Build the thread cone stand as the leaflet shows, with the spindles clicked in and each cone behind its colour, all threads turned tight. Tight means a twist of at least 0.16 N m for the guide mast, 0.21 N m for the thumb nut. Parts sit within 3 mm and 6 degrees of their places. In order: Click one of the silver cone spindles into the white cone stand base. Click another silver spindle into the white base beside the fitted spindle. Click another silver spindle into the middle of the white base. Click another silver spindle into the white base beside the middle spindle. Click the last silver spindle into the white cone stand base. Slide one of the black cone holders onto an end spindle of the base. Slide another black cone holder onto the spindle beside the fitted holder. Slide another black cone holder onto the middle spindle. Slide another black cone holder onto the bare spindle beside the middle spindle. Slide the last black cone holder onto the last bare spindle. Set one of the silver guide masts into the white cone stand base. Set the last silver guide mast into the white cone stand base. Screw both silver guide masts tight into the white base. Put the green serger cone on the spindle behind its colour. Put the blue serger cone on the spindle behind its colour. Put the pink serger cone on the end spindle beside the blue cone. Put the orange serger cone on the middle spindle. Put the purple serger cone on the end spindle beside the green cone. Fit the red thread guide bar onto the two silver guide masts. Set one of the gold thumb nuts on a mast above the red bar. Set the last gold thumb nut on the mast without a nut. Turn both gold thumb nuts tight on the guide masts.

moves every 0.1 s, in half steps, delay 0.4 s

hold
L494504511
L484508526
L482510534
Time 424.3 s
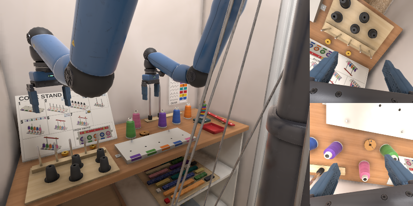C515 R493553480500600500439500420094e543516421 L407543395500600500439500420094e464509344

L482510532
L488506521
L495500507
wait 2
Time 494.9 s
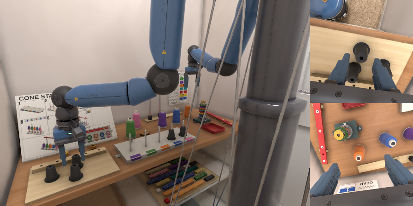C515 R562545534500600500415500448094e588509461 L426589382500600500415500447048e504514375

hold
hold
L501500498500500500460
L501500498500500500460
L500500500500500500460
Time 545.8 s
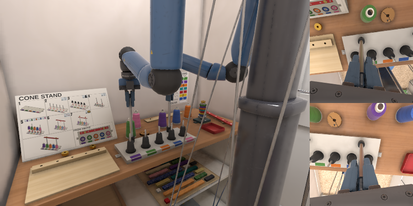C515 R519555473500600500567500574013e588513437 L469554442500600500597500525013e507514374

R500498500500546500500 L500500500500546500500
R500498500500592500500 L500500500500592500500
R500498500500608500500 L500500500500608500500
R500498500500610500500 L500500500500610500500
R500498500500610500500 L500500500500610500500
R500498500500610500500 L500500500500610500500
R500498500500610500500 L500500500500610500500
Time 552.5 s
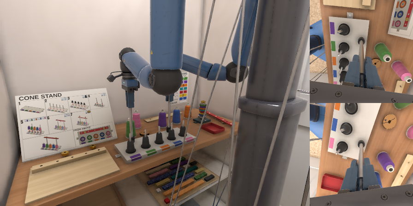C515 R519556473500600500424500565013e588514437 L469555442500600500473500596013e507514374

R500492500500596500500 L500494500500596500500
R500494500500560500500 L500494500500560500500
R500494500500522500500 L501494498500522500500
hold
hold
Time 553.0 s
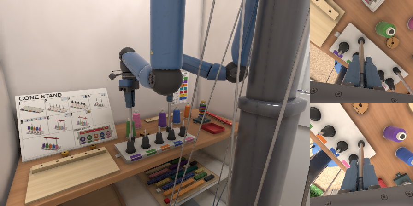C515 R519555473500600500508500600014e588514437 L469555442500600500562500579014e507514374

R500494500500502500519 L501494498500502500519
hold
hold
hold
hold
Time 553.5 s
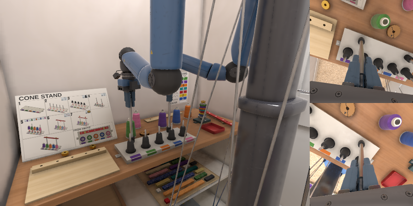C515 R519555473500600500526500597013e588514437 L469555442500600500574500567013e507514374

hold
R505500499 L498500503
R525500494 L484500518
R546500490500496500536 L469500535500496500536
R558500498500478500500 L464496544500476500500
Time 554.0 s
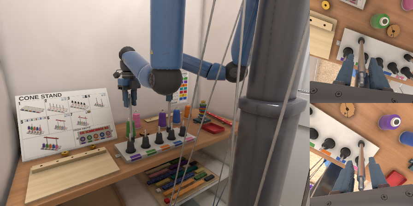C515 R519555473500600500526500596032e588513437 L469554442500600500575500566032e507514374

R561502511500458500500 L467494546498454499500
R557504530500434500500 L470492545498430496500
R547504545500416500500 L474490543498414496500
R533506560500408500500 L479492539498408499500
R523508573500404500500 L483494536500406500500
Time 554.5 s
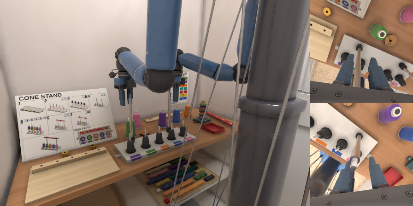C515 R531555473500600500510500599035e597514432 L462554451501600499562500578041e501514384

R513510583500404500500 L489500533500406504500
R504512589500404500500 L494504529498404511500
R496516591502406501500 L499506525494406513500
R493520587503406499500 L504510521491406515500
R491528579503404499500 L508516517486408515500
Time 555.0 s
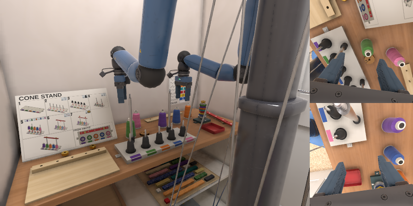C515 R539557491499600499432500573068e594514435 L457552462502600500481501598068e495511394

R490534569500404500500 L513518513482408515500
R492542556500408500500 L518520509479408511500
R492548544502418501500 L523522509481408507500
R495546527502442501500 L525528506489406503500
R496538514502466501500 L524534503500408500500
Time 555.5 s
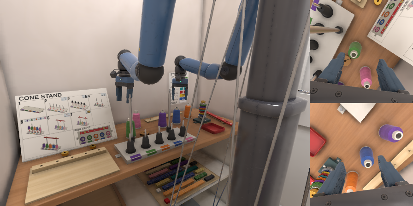C515 R538564513500600499400500492068e585511450 L458556467493599486412501547068e494509403

R498522503502484501500 L519548495522420506500
L512556491538436514500
L506552490534458514500
L502540492521480508500
L499524497510494504500
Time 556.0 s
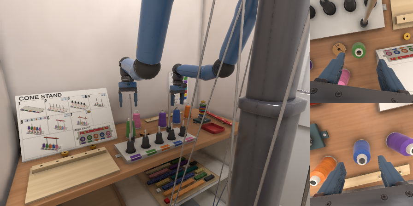C515 R536575521500600499415500447068e582510455 L464566469505598482406499466068e493508406

L499510502503498502500
hold
R499500502
L501502498
L501520498
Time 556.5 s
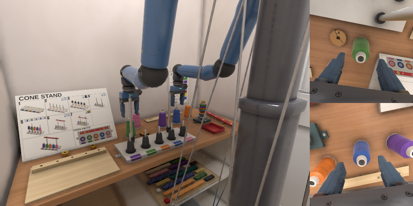C515 R536575520500600500415500447068e582510455 L465575467500600500415500447068e497512394

L501540498
L500554500
L499558502
L499552502
L500542500500500500494
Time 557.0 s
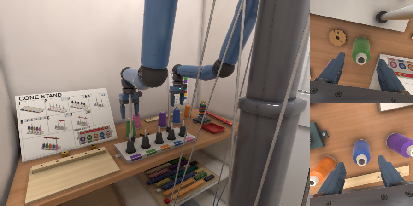C515 R536575520500600500415500447068e582510455 L465580467500600500415500447068e497512395

L500524500
hold
hold
L501498498500500500494
hold
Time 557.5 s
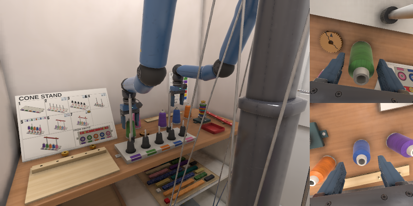C515 R536575521500600500415500447068e582510455 L465592467500600500415500447068e496511398

L500500500500500500494
hold
L500498500500500500494
hold
L503494499
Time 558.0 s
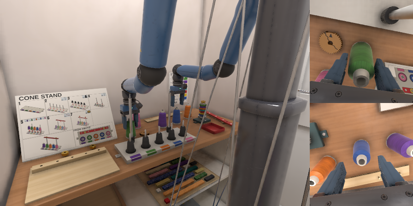C515 R536575521500600500415500447068e582510455 L465592467500600500415500447050e496511397

L507474497
L513450494500500500494
L529428487
L546416479
L557416469498506499500
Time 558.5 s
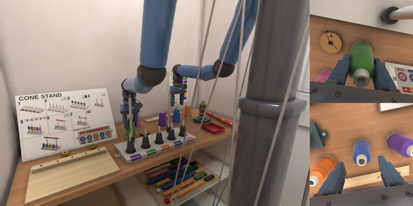C515 R536575521500600500415500447068e582510455 L465590467500600500415500447048e497511396

L557422460498512499500
L553428448498522499500
L549436436498534499500
L542448423500542500500
L534464413500544500500
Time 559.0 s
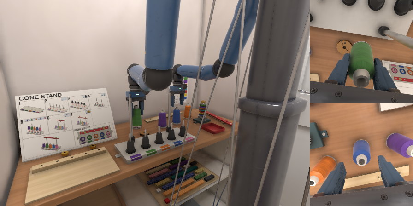C515 R536575521500600500415500447068e582510455 L477569461500600500413500451048e503514385

L520490409500542500500
L509512416500536500500
L504526444498522499500
L502530473498510499500
L501520491500504500500
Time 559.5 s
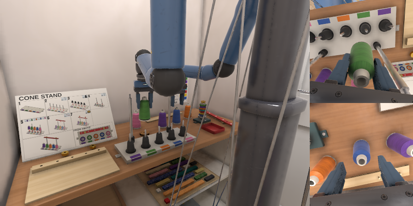C515 R536575521500600500415500447068e582510455 L487557440500600500401500486048e509513364

hold
hold
hold
L500512500
R501502498 L500528500
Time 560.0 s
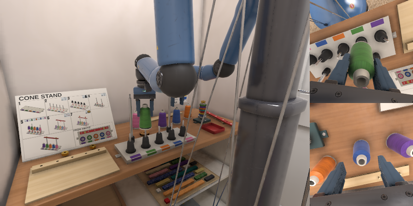C515 R536575521500600500415500447068e582510455 L488563431500600500400500497048e512512356

R500520500 L501544498
R499540502 L500558500
R499554502 L500568500
R500560500 L500570500
R498554499 L500560500
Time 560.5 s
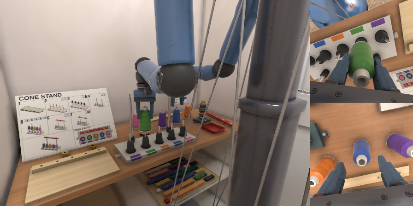C515 R536577521500600500415500447068e582510455 L488568431500600500400500497048e512512355

R498540499501500498494 L500544500500500500510
R500522500 L500522500
L501506498
hold
R500498500499500502494
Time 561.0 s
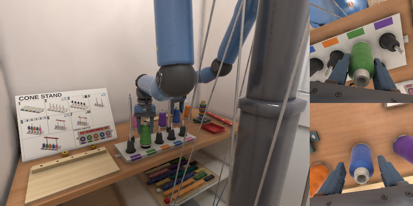C515 R536591521500600500415500447068e579508458 L488585431500600500400500497048e512512357

hold
R500500500500500500494
hold
R500500500500500500494
hold
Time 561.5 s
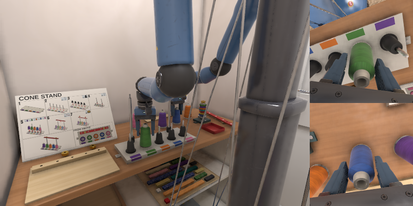C515 R536592521500600500415500447056e579508459 L488586431500600500400500497058e512512357

R501494498 L500496500
R500472496 L500476500
R500446488500502500494 L500456500
R501430463500508500500 L500444500
R503424438500512500500 L498438499504498500500
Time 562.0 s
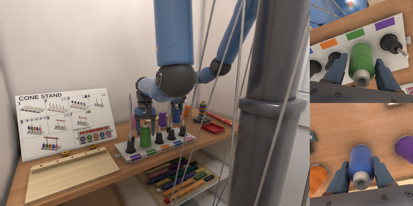C515 R536592521500600500415500447048e579508458 L488586431500600500400500497058e512512357

R504428420500514500500 L486430496515486502500
R505436412500516500500 L474426496528474503500
R504444406498518499500 L461426502528468503500
R502448405498518499500 L452430513518468504500
R500450404500518500500 L445440532498474499500
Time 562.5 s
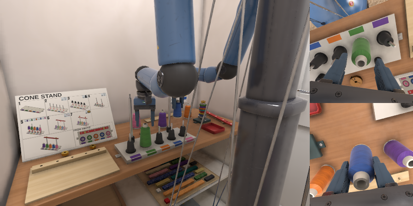C515 R536574509500600500411500454048e586512446 L486571431499600505400500492058e514511353

R497454405500518500500 L443454547480480495500
R491460403498518499500 L448474562475482492500
R481466404498520499500 L458494573477484491500
R467478405497522501500 L471514583483484494500
R453494408497524501500 L481530585490484496500
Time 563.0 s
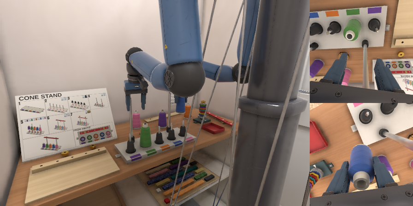C515 R537559483500600502405500470048e598514432 L474553437496599512406500467058e513513362

R442514418497524501500 L489540583498486499500
R440530433499520502500 L495544577502486501500
R458538458500514500500 L498538557503490502500
R476536481 L500526538503494502500
R491522492499504502500 L500512519
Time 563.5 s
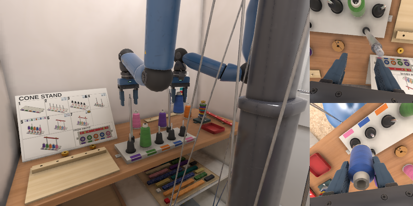C515 R527556458500600501401500490048e600514431 L466558459501600498412500453058e499513389

R498508496499502502500
L501500498
hold
R500498500
hold
